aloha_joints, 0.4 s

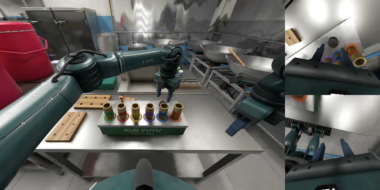R joints 106 80 -83 134 -72 104 -150, 296 -301 195, -1 0 -100, 44 -90 0, 50. L joints 101 -9 -94 57 -79 91 -159, 493 -102 160, 1 0 -100, -70 -71 -1, 50. Torso joints 308. Base. Head 1 38. Camera 116 1 468, 79 1 -62, 1 -100 0
[1.758, -0.151, -1.638, 0.994, -1.372, 1.590, -2.781, 0.45, 1.848, 1.393, -1.455, 2.338, -1.258, 1.819, -2.610, 0.46, 0.308, 0.000, 0.000, 0.000, 0.013, 0.664]

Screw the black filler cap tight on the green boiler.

[1.883, 0.090, -1.589, 1.341, -1.276, 1.650, -2.662, 0.45, 1.847, 1.393, -1.455, 2.338, -1.258, 1.819, -2.609, 0.46, 0.308, 0.000, 0.000, 0.000, 0.013, 0.665]
